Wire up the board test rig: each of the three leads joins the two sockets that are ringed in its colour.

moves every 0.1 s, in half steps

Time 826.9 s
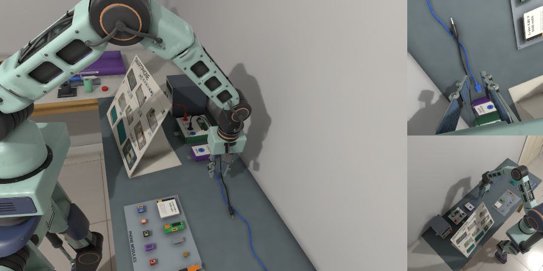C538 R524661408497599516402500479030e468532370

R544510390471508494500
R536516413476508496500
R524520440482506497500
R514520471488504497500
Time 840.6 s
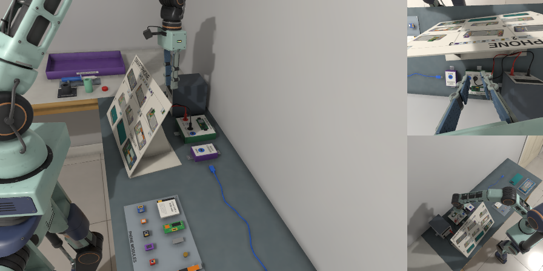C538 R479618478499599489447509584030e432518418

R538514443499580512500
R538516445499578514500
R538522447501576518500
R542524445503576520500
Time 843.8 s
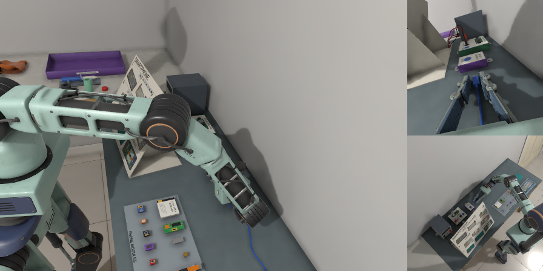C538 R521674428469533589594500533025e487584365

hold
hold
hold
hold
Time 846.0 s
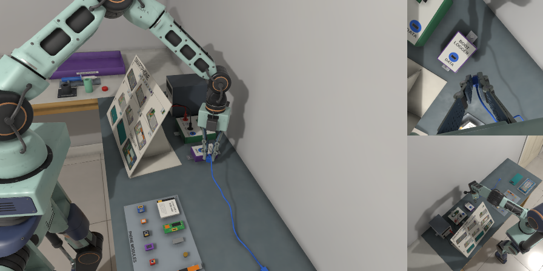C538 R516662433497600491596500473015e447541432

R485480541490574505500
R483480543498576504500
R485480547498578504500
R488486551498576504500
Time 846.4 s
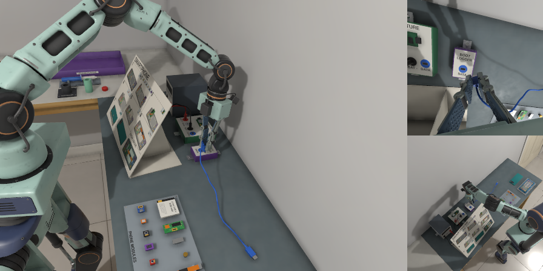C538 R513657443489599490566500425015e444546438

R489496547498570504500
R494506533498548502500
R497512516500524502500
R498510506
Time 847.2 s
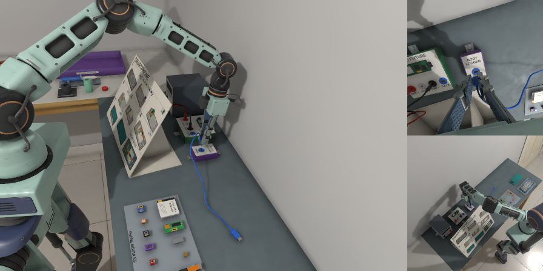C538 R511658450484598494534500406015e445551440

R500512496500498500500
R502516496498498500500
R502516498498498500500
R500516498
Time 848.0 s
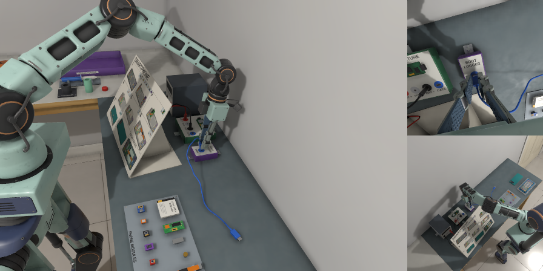C538 R511663449484598493536499407015e446554441

hold
R502508502
R504510502
R508514503
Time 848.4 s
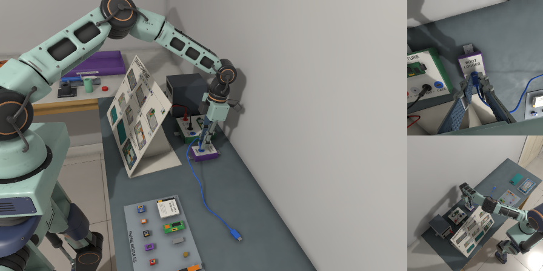C538 R512663450483598492536499407015e447555441

R510520505
R512526505
R510532505
R508534503
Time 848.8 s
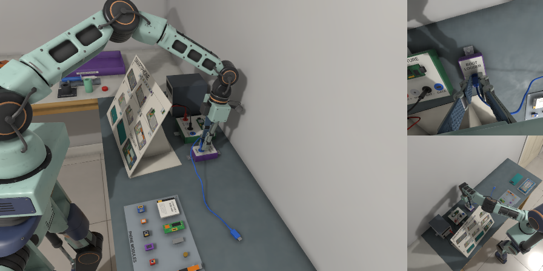C538 R513665450482598492536499407015e448557440

R504528502
R504524502
hold
hold
R502512502500500498500
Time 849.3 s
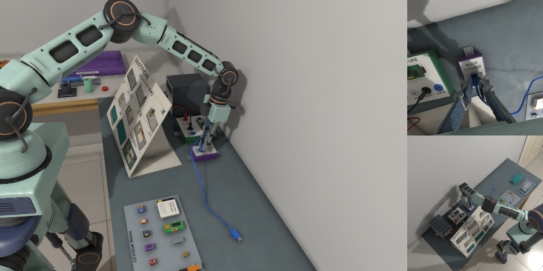C538 R513665450482598492536499407015e448557440

R502502500
R502500500
R502500500500500500510
R502500500500500500509
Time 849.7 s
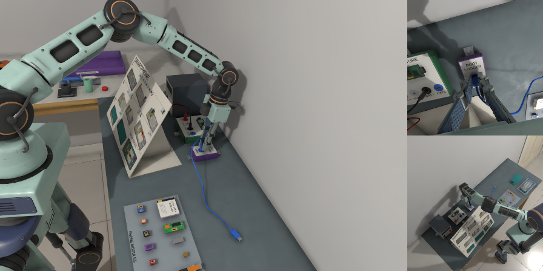C538 R513665450482598492536499407015e448557440

hold
hold
R498498500
R498492500
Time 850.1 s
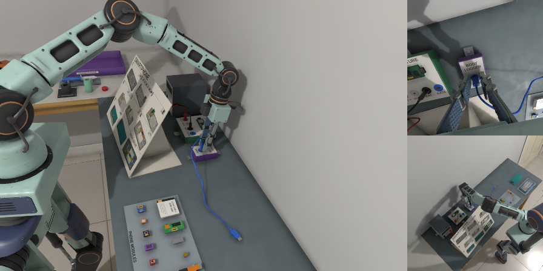C538 R513665450482598492536499407024e448556440

R494480498e488488503
R478460498e472468504
R460442495500500500506e456446501
R439424490e440428496
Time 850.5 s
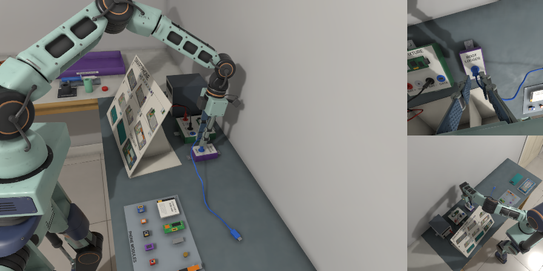C538 R508657449482598493536499407024e442549441

R427410485e427416489
R431398483e428416479
R444394480
R470404480
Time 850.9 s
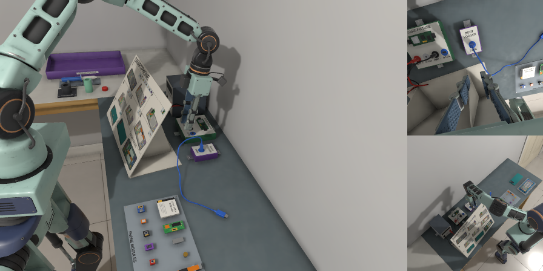C538 R494635446483598493536499407030e427531436

R495422482
R507448487
R508470493
R506488498
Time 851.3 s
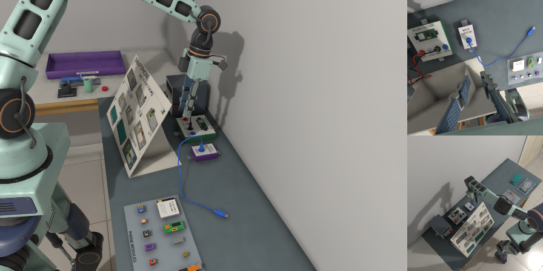C538 R494623443483598493536499407030e424525432

hold
hold
hold
hold
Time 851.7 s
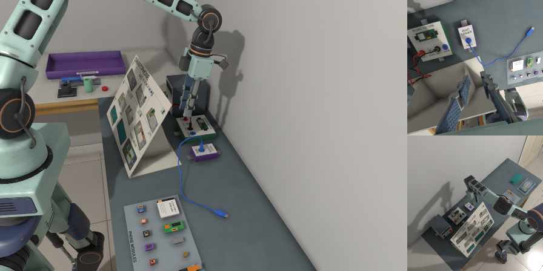C538 R494622443482598492536499407030e425526432

B501496500
B503489500
B504482500
B506476500
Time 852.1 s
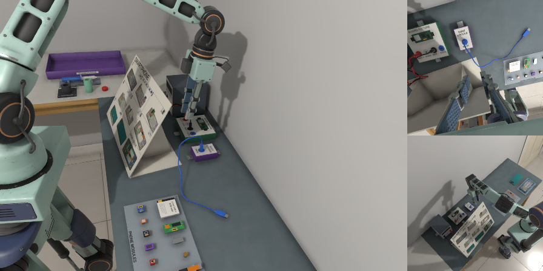C538 R496623438482598492536499407030e426526428

B507472500
R500500500 B508469500
B509467500
B509468500
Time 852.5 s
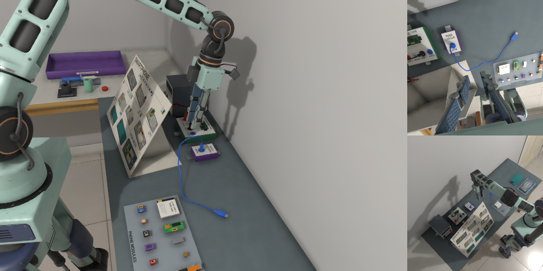C538 R501622425482598492536499407030e432526415

B508471500
B506474500
B505479500
B504486500
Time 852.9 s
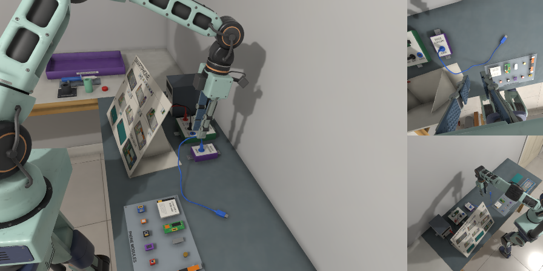C538 R506622414482598492536499407030e436526404

B502494500
hold
hold
hold
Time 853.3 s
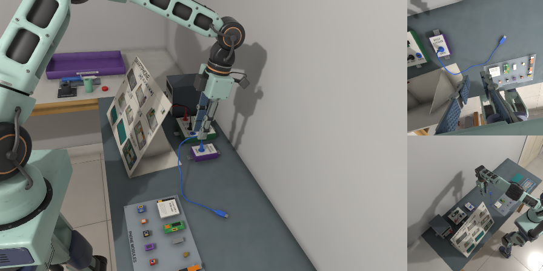C538 R506623414482598492536499407030e437526403

hold
R502502496500484500500
R503506492500466500500
R509512481500446502500
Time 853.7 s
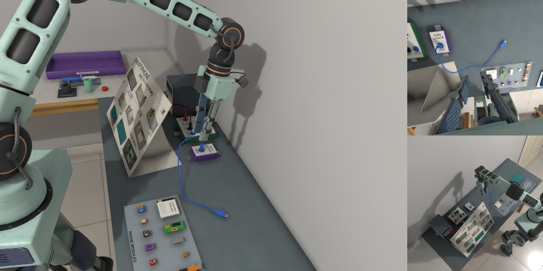C538 R506623413484598489552499414030e437525403

R514516471498430502500
R517522465498424500500
R517524463498422500500
R519524460498420500500
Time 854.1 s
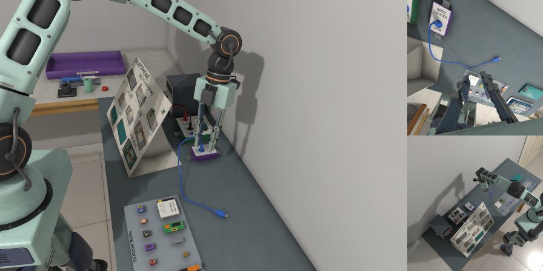C538 R510628405491598481590500457030e438524400

R519524460498420500500
R519526462498422498500
R519526462498422498500
R519526460498420500500
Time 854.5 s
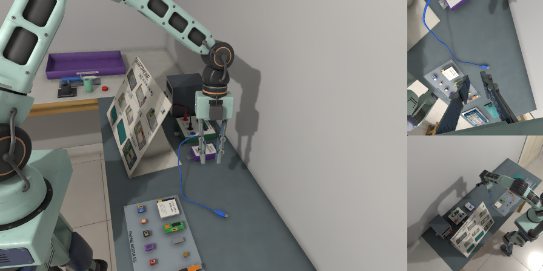C538 R514634396504597478599499516030e439520395

R519524462498422500500
R519524464500422498500
R520524466500422498500
R518524467498422500500
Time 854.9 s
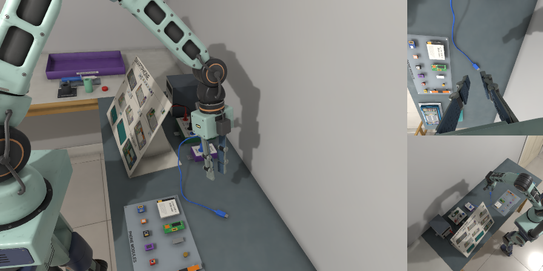C538 R518640389516597484573499569030e441515387

R518522469498424500500
R516522471502426504500
R514520473505428508500
R514520475503430514500
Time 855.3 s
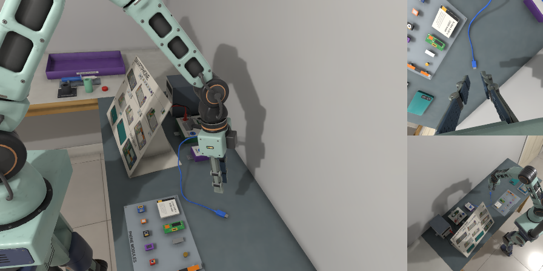C538 R522644383518598495525500597030e448512374

R512520477501430518500
R512522477500430524500
R512522475498428526500
R512522475494426529500
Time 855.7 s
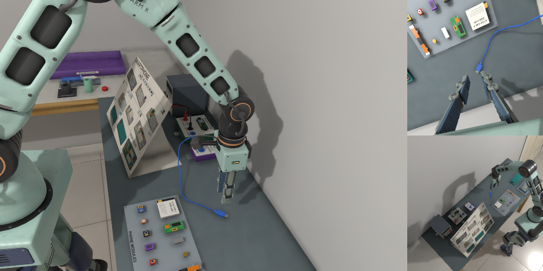C538 R524649378500600500472500596030e461517364

R510520477488426529500
R508520479482428529500
R509520481478428528500
R509520481474430524500
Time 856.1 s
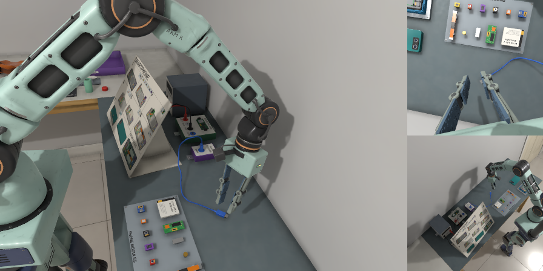C538 R527653373483597481426500567030e473528365

R509520481470430522500
R509518483465428519500
R511518485463430513500e495536571
R511518487462430507500
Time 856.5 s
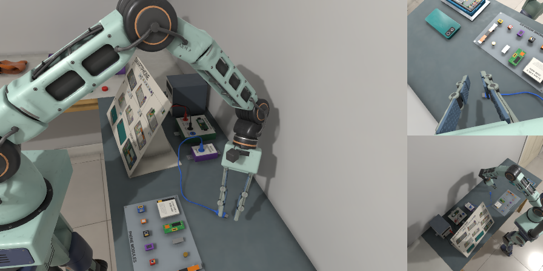C538 R529657369489586449402499520030e476538377

R509516489462430501500
R509518491462430497500
R510518493463430493500
R508520495467430488500
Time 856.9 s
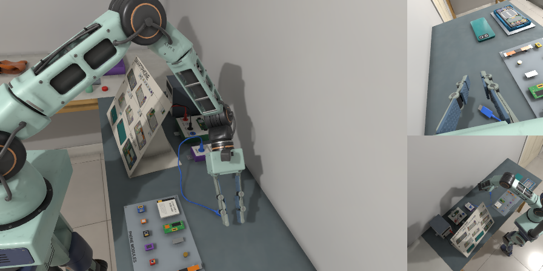C538 R531661367524568431406500467030e469542392

R506522498471434486500
R502522500481452487500
R500520502491474493500
hold
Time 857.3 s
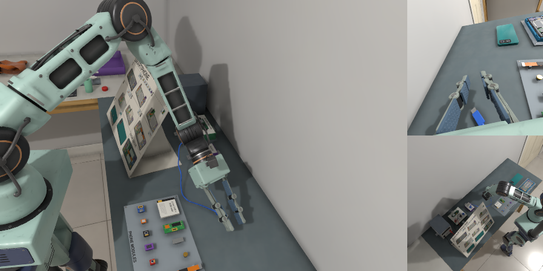C538 R532666367549557434420500440030e460546406

R500504498500498500500
hold
hold
R496500504502492500500
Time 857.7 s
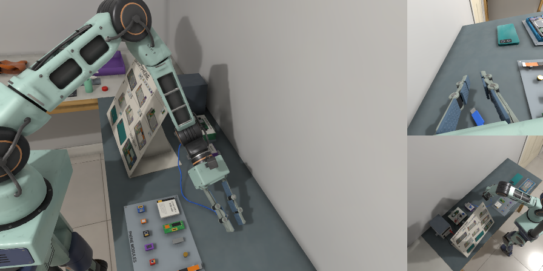C538 R532666367550557435421500439030e460546406

R491500509502482502500
R481494519500468500500
R472492532498456498500
R463488545493448492500e419498546
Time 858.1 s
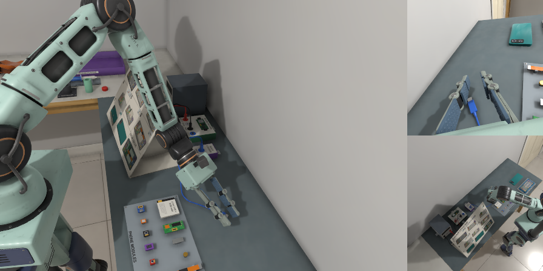C538 R527664372566557450440500420030e450544411

R464486549491446485500e425514548
R471498546488448477500e446544550
R481510540490456475500e465570549
R490518527495474484500
